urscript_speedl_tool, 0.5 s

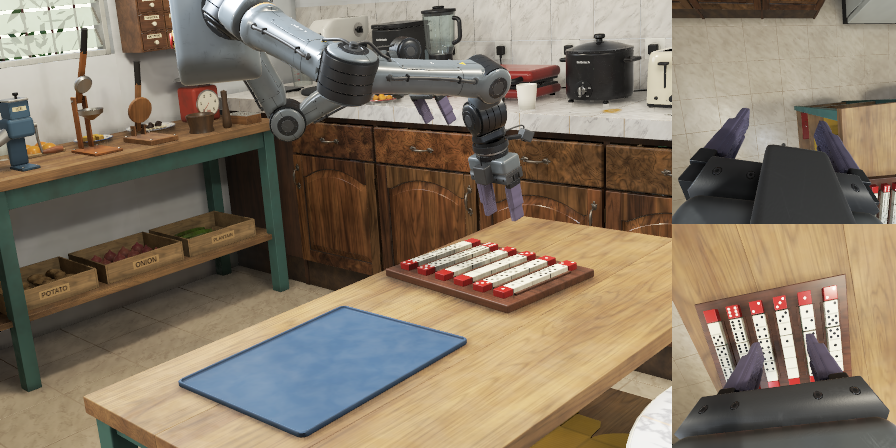R 300 473 1710, 17 98 13, 62 0 -79, 60. L 248 377 2356, 39 91 14, 49 -7 -87, 94. Base. Camera 1434, -2 27 96, 100 8 0

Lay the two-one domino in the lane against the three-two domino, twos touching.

speedl(in_tool([-0.006, -0.021, -0.016, 0.00, 0.00, 0.00]), a=5) # right
rq_move(93) # right
speedl(in_tool([0.000, 0.000, 0.000, 0.00, 0.00, 0.00]), a=5) # left
rq_move(0) # left
set_base([0.000, 0.000, 0.000])
